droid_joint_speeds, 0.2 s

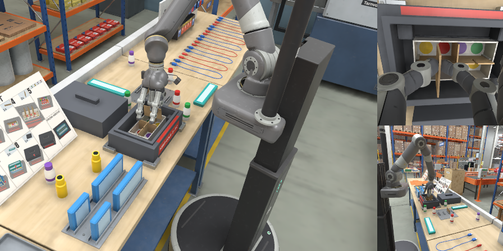R joints 18 34 48 130 -42 42 -61, 389 189 137, -14 7 -99, -21 97 10, 0, tips 0 -13 175, 30 101 174, 0 8 178, -30 94 176. Torso joints 904. Base. Camera -308 1117 965, 39 -69 -61, -81 -57 12

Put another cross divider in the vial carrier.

[-0.06, 0.05, -0.07, -0.01, -0.04, -0.05, 0.05, 1.00, 0.000, 0.000, 0.000, 0.000, 0.000, 0.000, 0.000, 0.000, 0.000, 0.000, 0.000, 0.000, 0.000, 0.000, 0.000, 0.00]
